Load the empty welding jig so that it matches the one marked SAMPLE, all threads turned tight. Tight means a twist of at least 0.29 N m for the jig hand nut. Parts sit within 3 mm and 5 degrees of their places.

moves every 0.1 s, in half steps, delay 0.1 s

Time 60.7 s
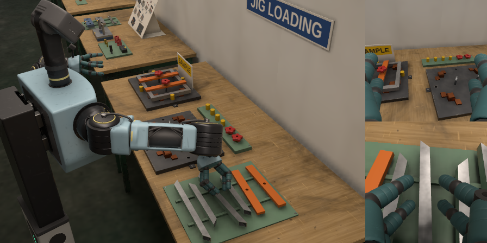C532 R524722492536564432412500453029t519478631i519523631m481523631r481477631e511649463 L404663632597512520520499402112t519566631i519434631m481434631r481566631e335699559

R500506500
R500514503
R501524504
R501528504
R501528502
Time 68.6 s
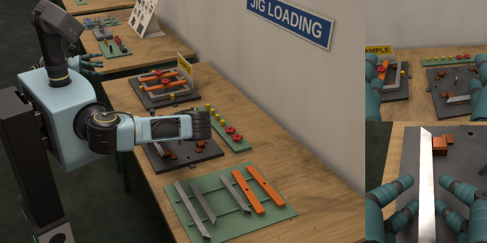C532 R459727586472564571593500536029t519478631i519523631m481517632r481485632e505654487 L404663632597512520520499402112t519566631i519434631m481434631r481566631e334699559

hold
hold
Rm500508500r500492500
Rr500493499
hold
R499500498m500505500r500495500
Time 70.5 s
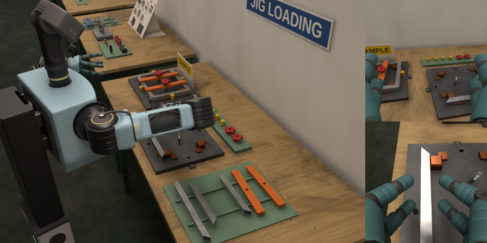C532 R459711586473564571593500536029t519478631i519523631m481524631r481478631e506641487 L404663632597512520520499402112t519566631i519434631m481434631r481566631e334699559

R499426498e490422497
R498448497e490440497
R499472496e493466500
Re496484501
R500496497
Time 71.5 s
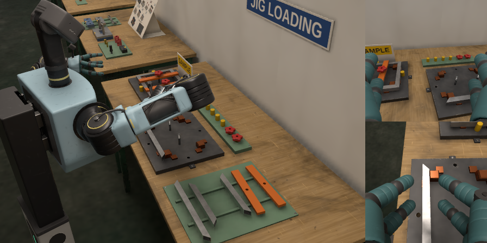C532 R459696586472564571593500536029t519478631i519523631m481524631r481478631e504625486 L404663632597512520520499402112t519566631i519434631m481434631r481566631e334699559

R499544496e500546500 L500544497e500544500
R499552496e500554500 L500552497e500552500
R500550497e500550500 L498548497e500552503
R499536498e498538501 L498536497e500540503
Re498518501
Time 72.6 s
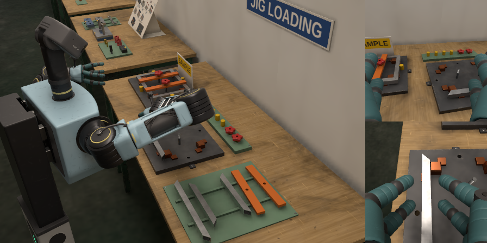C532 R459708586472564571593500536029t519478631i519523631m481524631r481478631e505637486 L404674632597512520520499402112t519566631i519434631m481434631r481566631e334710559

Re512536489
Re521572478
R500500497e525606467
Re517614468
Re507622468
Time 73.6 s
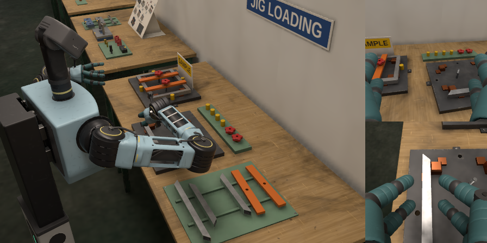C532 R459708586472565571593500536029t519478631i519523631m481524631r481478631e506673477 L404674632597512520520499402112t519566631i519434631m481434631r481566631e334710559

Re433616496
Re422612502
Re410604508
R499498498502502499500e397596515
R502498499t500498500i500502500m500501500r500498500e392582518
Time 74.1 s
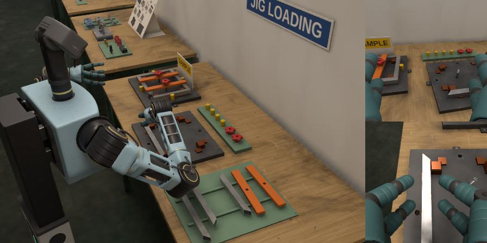C532 R459708586472565571593501537029t519478631i519523631m481524631r481478631e491698477 L404674632597512520520499402112t519566631i519434631m481434631r481566631e334710559

R518500497e425550512
R537502493e471520501
R572504483499502498500e512496486
R601504472498502497500e532488472
R617506450496500498500e537484456
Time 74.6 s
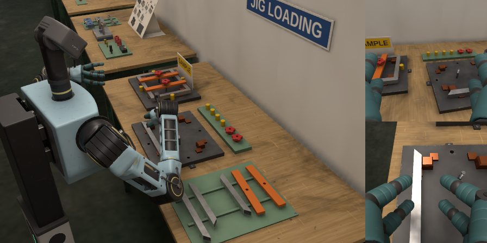C532 R467709584472565571593500536033t519476631i519525631m481524631r481476632e479708478 L404674632597512520520499402112t519566631i519434631m481434631r481566631e334710559

R617508430496500498500e537486441
R605508407496500498500e531488423
R591508390496500498500e523490409
R573508376496500498500e511490396
R557508367496500498500e503488387
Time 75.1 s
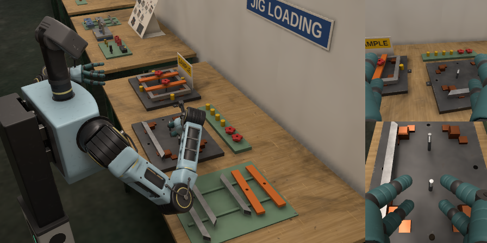C532 R491711566473567569593500536033t519476631i519525631m481525631r481476632e486706463 L404674632597512520520499402112t519566631i519434631m481434631r481566631e334710559

R543508361496500498500e491484378
R530508357496498498500e482476375
R520508353496498498500e469470372
R512506353494498499500e456464374
R502506353e442462379
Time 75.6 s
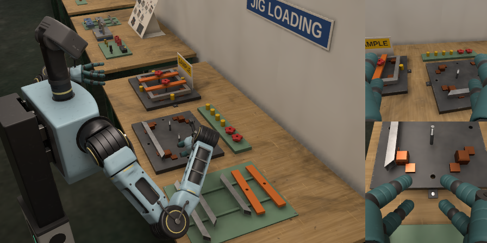C532 R500712534475569568594499535033t519476631i519525631m481525631r481476632e483702436 L404674632597512520520499402112t519566631i519434631m481434631r481566631e334710559

R498506354e426466393
R492506353496498501500e410476409 L499500498
R489508355494498499500e398488430
R485510360
R485518373
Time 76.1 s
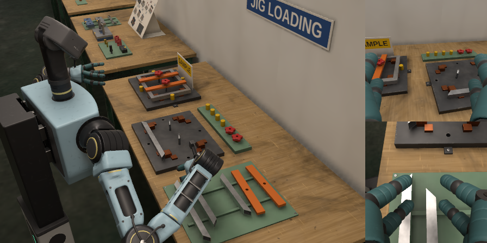C532 R499714502475570567593499536033t519476631i519525631m481525631r481476632e465696413 L404674631597512520520499402112t519566631i519434631m481434631r481566631e335710559

R486530402496500501500
R489544434
R494544467
R498538487
R500522497
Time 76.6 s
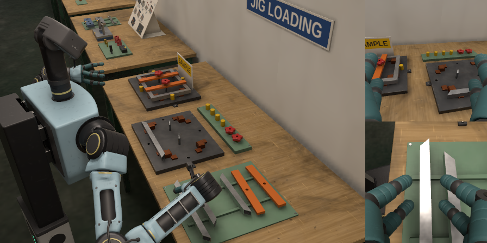C532 R497721485475571566593499536033t519476631i519525631m481525631r481476632e447696409 L404674631597512520520499402112t519566631i519434631m481434631r481566631e334710559

hold
hold
hold
R497500500
hold
R498506501
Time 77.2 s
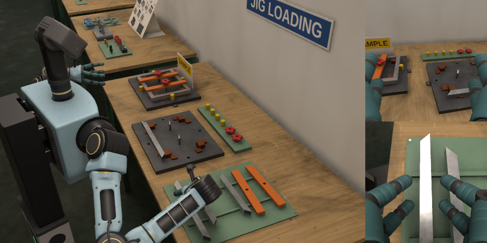C532 R497723484475572565593500536033t519476631i519525631m481525631r481476632e447696409 L404674631597512520520499402112t519566631i519434631m481434631r481566631e334710559

R500516500500498500500
R500526500
R498532501
R498532501
R498526501
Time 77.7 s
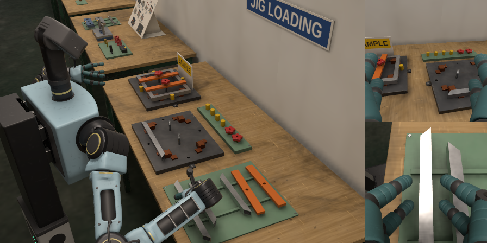C532 R497727485474572565593500537033t519476631i519525631m481525631r481476632e446697409 L404674631597512520520499402112t519566631i519434631m481434631r481566631e334710559

R500516500
R500508500499500498500
hold
hold
hold
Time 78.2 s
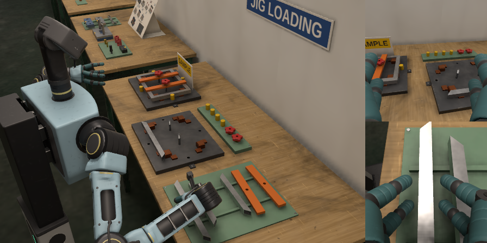C532 R497730485475572565593500537033t519476631i519525631m481525631r481476632e446697409 L404674631597512520520499402112t519566631i519434631m481434631r481566631e334710559

hold
hold
R500500500
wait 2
R498500501m500495502r500506501
Rm500492500r500508500
Rm500491500r500509500
R500500500m500490498r500510498
Rm500490498r500510498
Rm500490498r500511497
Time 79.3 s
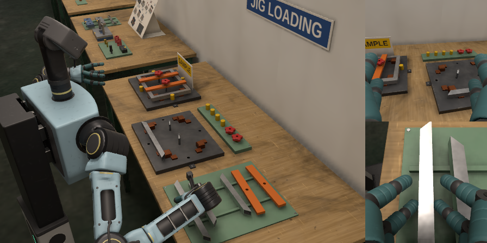C532 R496731485475572565593500537033t519476631i519525631m481517632r481483632e446697409 L404674631597512520520499402112t519566631i519434631m481434631r481566631e334710559

Rm500489497
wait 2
R500488500m500490497
R500474500
R500446500
R500422503500502500500
R504410516
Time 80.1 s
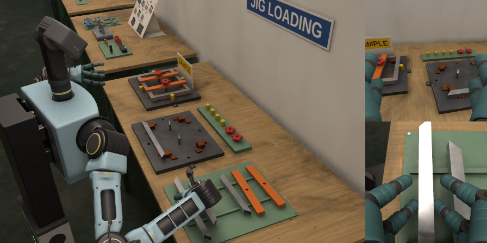C532 R497726485475572565593500537033t519476631i519525631m481516632r481484632e446697409 L404674631597512520520499402112t519566631i519434631m481434631r481566631e334710559

R510416537
R521440574
R532464605
R539484630
R540494641503500500500e628480558
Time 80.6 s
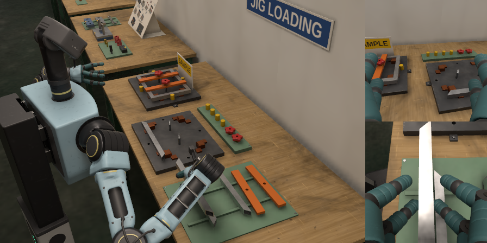C532 R500711496475572564593500536033t519476631i519525631m481516632r481484632e462694410 L404674631597512520520500402112t519566631i519434631m481434631r481566631e334710559

R541498646e615496585
R538496648e597518610
R534496650e578530629
R530496651e560532642
R524496653
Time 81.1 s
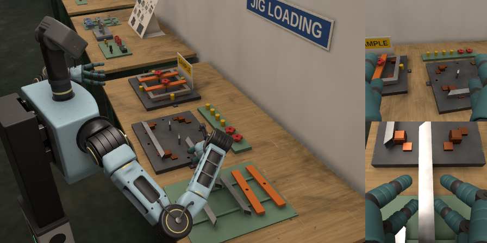C532 R509711528474572564593501537033t519476631i519525631m481516633r481484632e487694430 L404674631597512520520499402112t519566631i519434631m481434631r481566631e334710559

R519496654
R515496654
R509496653
R501496655
R492496653
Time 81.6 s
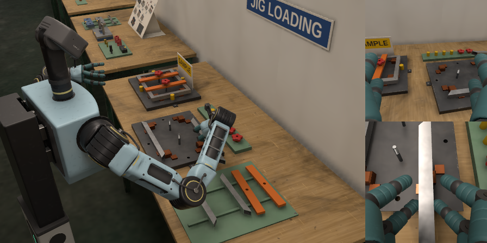C532 R515711562473572564593501537033t519476631i519525631m481516633r481484632e496695462 L404674632597512520520499402112t519566631i519434631m481434631r481566631e334710559

R479498653e483466638
R470498647e473460633
R459506631
R458518609
R465536572
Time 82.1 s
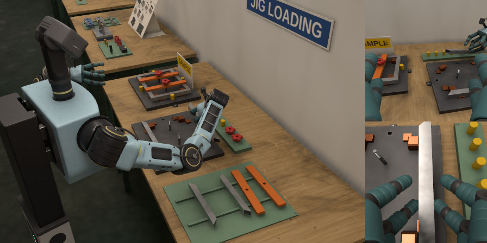C532 R511711595473572564593501537033t519476631i519525631m481516633r481484632e493687492 L404674632597512520520499402112t519566631i519434631m481434631r481566631e335710559

R478550541
R489550515
R494540502
R496524498
hold
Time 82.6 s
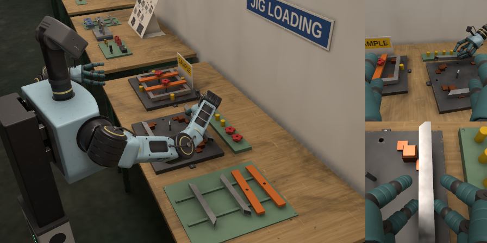C532 R507720606474572565593500537033t519476631i519525631m481516633r481484632e488685500 L404674632597512520520499402112t519566631i519434631m481434631r481566631e334710559

hold
hold
hold
hold
hold
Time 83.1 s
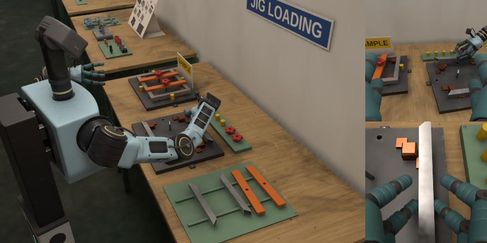C532 R506722606475572565593500536033t519476631i519525631m481516633r481484632e488686500 L404674632597512520520499402112t519566631i519434631m481434631r481566631e334710559

R499496496
hold
hold
R499496496
hold
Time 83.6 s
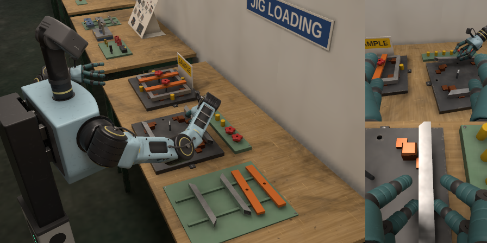C532 R506722606475572565593500536033t519476631i519525631m481516633r481484632e488686500 L404674632597512520520499402112t519566631i519434631m481434631r481566631e334710559

hold
R498502494500502500500
R495506494
R493514493
R493518493500502500500
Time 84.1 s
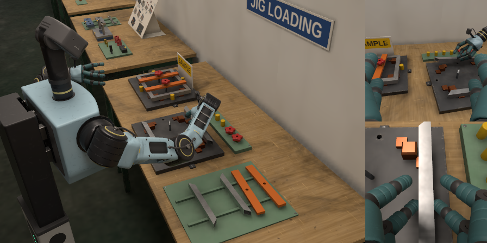C532 R506722605475572565593500536033t519476631i519525631m481516633r481484632e488687500 L404674632597512520520499402112t519566631i519434631m481434631r481566631e335710559

R494522495
R495520494
R495516494
R494508495
R494502495
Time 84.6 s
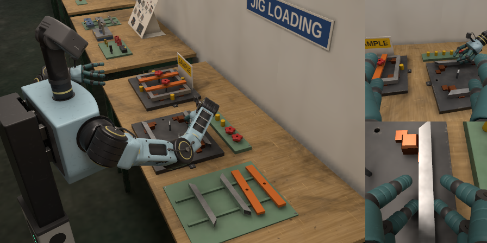C532 R505727605476572565594500535033t519476631i519525631m481516633r481484632e487689499 L404674632597512520520499402112t519566631i519434631m481434631r481566631e335710559

R495500496
hold
R498500497
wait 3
R499500498
hold
R498500501
hold
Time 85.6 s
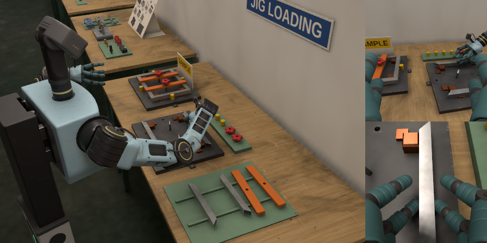C532 R505727605476572565594500535033t519476631i519525631m481516633r481485632e487689498 L404674632597512520520499402112t519566631i519434631m481434631r481566631e335710559

hold
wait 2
Rm500507500r500492500
Rr500493499
Rm500507500
Rr500495500
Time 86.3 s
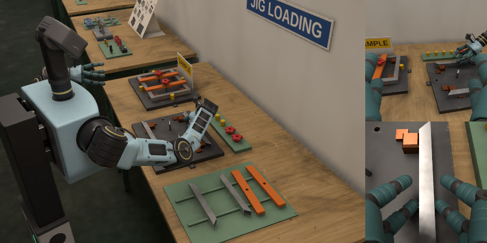C532 R504728605476572565594500535033t519476631i519525631m481520633r481481632e487689499 L404674632597512520520499402112t519566631i519434631m481434631r481566631e334710559

Rm500501499r500498500
hold
Rm500499499
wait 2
R500488497
R500474497
R499452496
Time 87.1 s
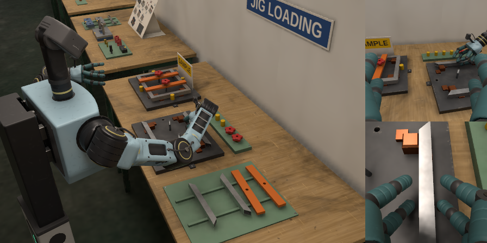C532 R504727605476572565594500535033t519476631i519525631m481522632r481477632e487689499 L404674632597512520520499402112t519566631i519434631m481434631r481566631e334710559

R498436497
R498424497e511482505
R499422498e509480509
R499434498
R500454497
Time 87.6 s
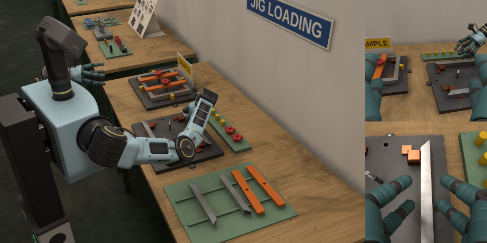C532 R504714605476572565594500535033t519476631i519525631m481522632r481477632e489686499 L404674632597512520520499402112t519566631i519434631m481434631r481566631e335710559

R500474497
R499488496
hold
hold
hold
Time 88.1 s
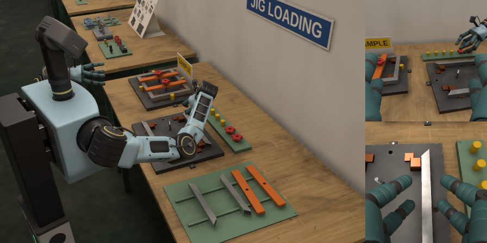C532 R504708605476572565594500535033t519476631i519525631m481522632r481477632e490684499 L404674632597512520520499402112t519566631i519434631m481434631r481566631e334710559

B500503500
B499513500
B499526500
B499539499
B498548499
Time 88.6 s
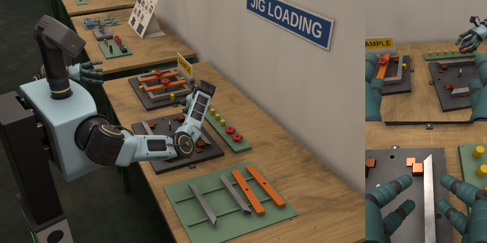C532 R501708610476571566594500535033t519476631i519525631m481522632r481477632e487684503 L400674636597512520520500402112t519566631i519434631m481434631r481566631e331710563

R495500506 B498552500
B498552500
B498547499
B498538499
B499526500
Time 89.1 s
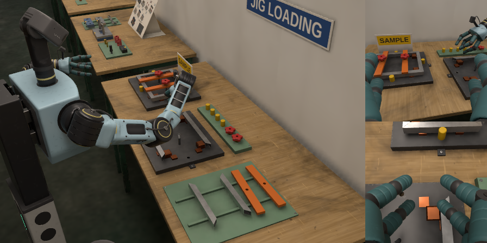C532 R483708632476572565594500535033t519476631i519525631m481522632r481477632e470684524 L383675659597512520520499402112t519566631i519434631m481434631r481566631e315710584

B500513500
hold
hold
hold
hold
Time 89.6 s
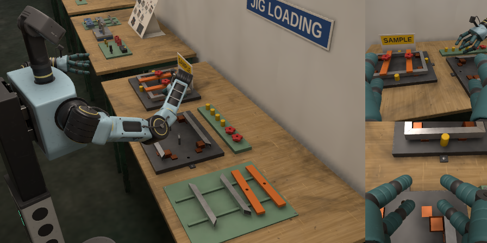C532 R481708634476572565594500534033t519476631i519525631m481522632r481477632e466684529 L381674661597512520520500402112t519566631i519434631m481434631r481566631e310710589

hold
hold
hold
hold
hold
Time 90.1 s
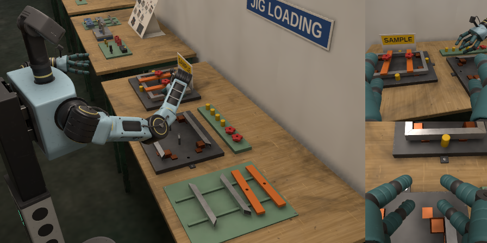C532 R481708635476572565594500535033t519476631i519525631m481522632r481477632e466684529 L380674662597512520520499402112t519566631i519434631m481434631r481566631e310710589

hold
R507500490500510500500t500502500i500498500
R519500479500520500500
R539502462503540500500
R553502447503554500500
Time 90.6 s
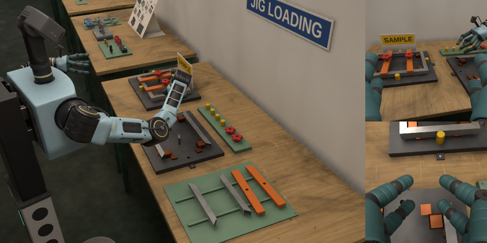C532 R483708633481572567596500527030t519477631i519523631m481522632r481477632e467685527 L380674662597512520520499402112t519566631i519434631m481434631r481566631e311710589

R564504432503568500500e511546426
R570504420503572500500e503544426
R572504411503576500500
R574504405503576500500
R573506396502578499500
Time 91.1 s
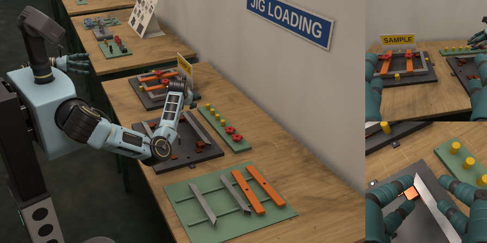C532 R498709617517570569597500475029t519478631i519523631m481522632r481477632e469695511 L380674662597512520520499402112t519566631i519434631m481434631r481566631e311710589

R570506388502578499500
R567504380500578497500e516498427
R563504376500578497500e535470418
R557504370500576497500e545448416
R552506364500576497500e543440422
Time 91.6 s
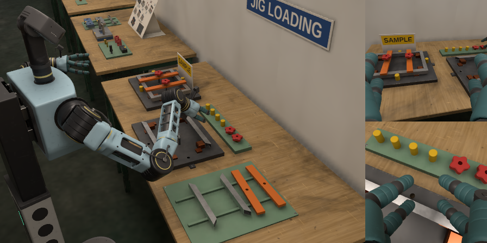C532 R514710591554569549567500426029t519478631i519523631m481522632r481477632e471697495 L380674662597512520520499402112t519566631i519434631m481434631r481566631e311710589

R544504360500576497500e537436429
R538504357499576498500e530438439
R529504356499576498500e525436445
R524506355497576500500e522434452
R515506353497576500500e519432454
